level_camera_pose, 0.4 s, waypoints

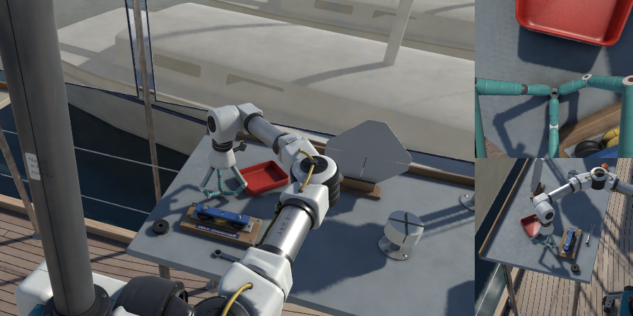R -19 867 919, 0 100 0, 17 0 -99, 13, tips 0 -12 167, 12 7 167, -11 7 167. Camera 855, 2 61 79, 100 -4 0
R495717480500600500517500401013t500500500i500500500m500500500

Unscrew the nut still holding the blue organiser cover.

R493699475500600500453500412022t500494500i504503500m496502500
